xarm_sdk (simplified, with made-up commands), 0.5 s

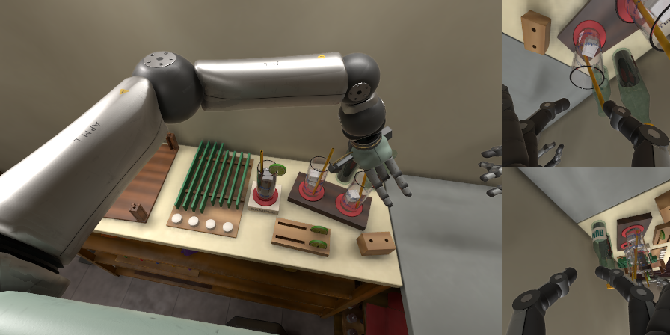R 603 -537 241, 35 60 -71, -87 50 -1, 23, tips 0 -21 145, 23 102 129, 0 20 147, -23 101 130. L 546 -242 228, 23 -44 -87, 89 46 0, 43, tips 0 31 145, 23 -99 132, 0 -29 146, -23 -99 133. Base. Head 8 52. Camera 131 6 715, 61 9 -79, 14 -99 0
right.set_servo_cartesian([603.1, -536.6, 241.1, -179.5, 44.4, -119.7])
right.set_gripper_position(156)
right.move_thumb(0.0, -21.2, 144.8)
right.move_index(23.0, 102.4, 129.0)
right.move_middle(0.0, 19.6, 146.7)
right.move_ring(-23.0, 101.3, 130.4)
left.set_servo_cartesian([546.2, -242.3, 228.4, -179.9, 29.5, 117.5])
left.set_gripper_position(289)
left.move_thumb(0.0, 31.4, 144.8)
left.move_index(23.0, -99.2, 132.2)
left.move_middle(0.0, -29.3, 146.0)
left.move_ring(-23.0, -98.5, 132.8)
base.move(0.0, 0.0, 0.0)
head.move(8.0, 52.0)

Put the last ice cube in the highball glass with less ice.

right.set_servo_cartesian([603.0, -536.6, 241.2, -179.5, 44.3, -119.7])
right.set_gripper_position(159)
right.move_thumb(0.0, -22.1, 144.7)
right.move_index(23.0, 102.1, 129.2)
right.move_middle(0.0, 20.6, 146.8)
right.move_ring(-23.0, 102.9, 129.1)
left.set_servo_cartesian([554.6, -149.9, 283.9, -188.2, 19.3, 96.7])
left.move_thumb(0.0, 30.9, 144.7)
left.move_index(23.0, -102.8, 128.6)
left.move_middle(0.0, -29.4, 146.0)
left.move_ring(-23.0, -103.0, 128.4)
base.move(0.1, -0.1, 0.0)
head.move(8.2, 52.0)
